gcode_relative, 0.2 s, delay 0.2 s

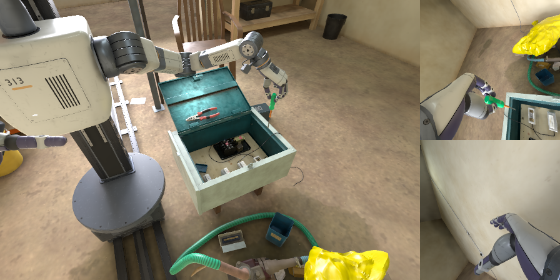R 499 53 1000, 46 89 1, 81 -43 41, 96, tips 15 -12 123, 21 106 124, 4 106 125, -13 107 122, -28 104 102. L 181 716 698, -6 13 -99, -78 -62 -3, 13, tips 15 -33 125, 24 -60 126, 6 -63 125, -10 -40 64, -21 -39 58. Base. Camera 749 202 1200, -65 27 -71, 40 92 -2

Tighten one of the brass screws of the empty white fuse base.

T2 G91 G1 X0.0 Y0.0 Z0.0 A0.0 B0.0 C0.0 S10.3
M100 (base) 14.7 0.0 0.0
